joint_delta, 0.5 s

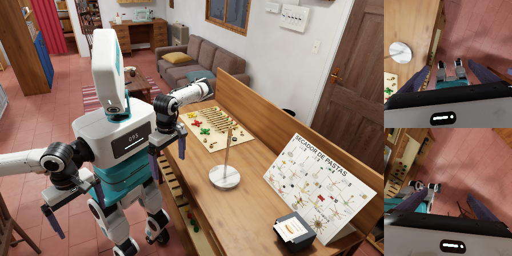R joints 0 116 31 122 -51 99 -137, 294 -328 290, 0 0 -100, 0 -100 0, 128. L joints 127 9 -88 83 126 -101 78, 371 -13 340, 0 0 -100, 0 -100 0, 128. Torso joints 378. Base. Camera 849 -457 949, -53 64 -56, 77 64 1

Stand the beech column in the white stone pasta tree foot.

R497503501499501497500500 L500502500501499500500500 B500500614
